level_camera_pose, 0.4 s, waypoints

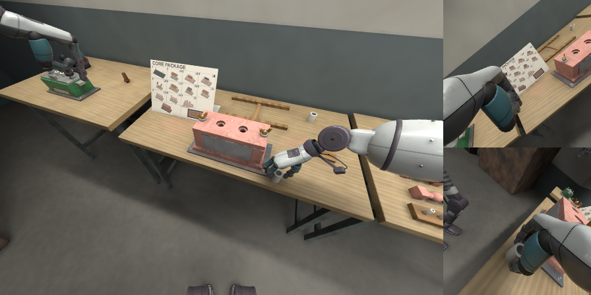R 245 570 310, 0 100 0, -100 0 9, 43, tips 22 26 153, 30 88 155, 6 89 154. L -467 231 493, 1 100 0, -50 0 -87, 0, tips 30 -54 100, 26 -60 154, 8 -55 93. Base. Head 0 51. Camera 616, 0 78 63, 100 0 0
R561643327500600500400500509043t500500500i500500500m500500500 L383558373501600500450500413000t500500500i500500500m500500500 B500500500 E500500

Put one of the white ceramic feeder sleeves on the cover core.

R561643327500600501401500510030t499506500i500491500m500492500 L383558373501600500450501413000i500501500
